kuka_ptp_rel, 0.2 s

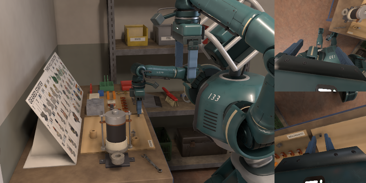R joints 128 103 -119 121 -92 101 23, 299 -453 42, 0 0 -100, 4 100 0, 28. L joints 170 37 -117 93 -27 114 -125, 263 187 417, 0 0 -100, 0 -100 0, 110. Torso joints 256. Base. Camera 502 987 625, -13 -94 -32, -99 14 -1

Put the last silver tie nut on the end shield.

R: PTP_REL {A1 -1.00, A2 -0.07, A3 -0.90, A4 -0.21, A5 -0.79, A6 -1.72, A7 -0.69}
